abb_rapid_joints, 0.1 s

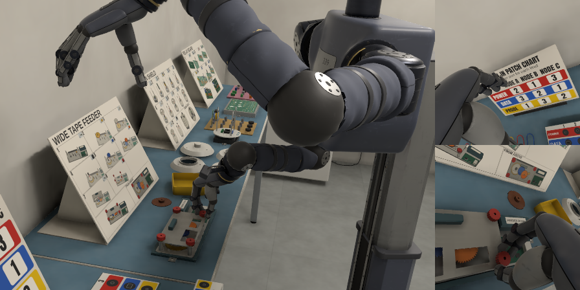R joints -11 8 -37 118 -38 -102 82, 339 -149 51, 0 0 -100, 60 -80 0, 16, tips 15 31 124, 24 63 125, 6 62 125, -10 43 56, -22 42 51. L joints 92 51 -58 103 70 -98 44, 560 255 503, 0 0 -100, -100 0 0, 96, tips 15 12 123, 21 -106 124, 4 -106 125, -13 -107 122, -28 -104 102. Torso joints 862. Base. Camera 475 1068 699, -12 -93 -35, -99 10 7
T_ROB_R: MoveAbsJ [-11.2,8.1,-36.5,118.4,-38.3,-101.8,81.5], vmax, fine, tool0;
T_ROB_R: g_MoveTo 15.9;
T_ROB_R: Set_thumb [15.1,31.3,124.4];
T_ROB_R: Set_index [24.0,62.6,125.3];
T_ROB_R: Set_middle [6.5,61.9,124.8];
T_ROB_R: Set_ring [-9.9,43.0,55.8];
T_ROB_R: Set_little [-21.9,42.2,50.7];
T_ROB_L: MoveAbsJ [91.7,50.9,-57.6,102.9,69.8,-97.9,44.4], vmax, fine, tool0;
T_ROB_L: g_MoveTo 96.0;
T_ROB_L: Set_thumb [15.1,12.0,123.1];
T_ROB_L: Set_index [21.1,-105.7,124.2];
T_ROB_L: Set_middle [4.0,-106.2,125.3];
T_ROB_L: Set_ring [-12.5,-106.9,121.5];
T_ROB_L: Set_little [-28.1,-104.4,102.2];
Set_torso [861.5];
Set_base [0.0,0.0,0.0];

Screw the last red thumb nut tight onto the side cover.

T_ROB_R: MoveAbsJ [-12.1,15.9,-38.4,122.2,-31.7,-93.8,73.8], vmax, fine, tool0;
T_ROB_R: g_MoveTo 21.5;
T_ROB_R: Set_thumb [15.1,28.3,124.3];
T_ROB_R: Set_index [24.0,66.6,125.3];
T_ROB_R: Set_middle [6.5,65.9,124.8];
T_ROB_R: Set_ring [-10.2,42.4,56.0];
T_ROB_R: Set_little [-21.5,42.2,50.6];
T_ROB_L: MoveAbsJ [91.7,50.9,-57.7,103.0,69.8,-98.0,44.5], vmax, fine, tool0;
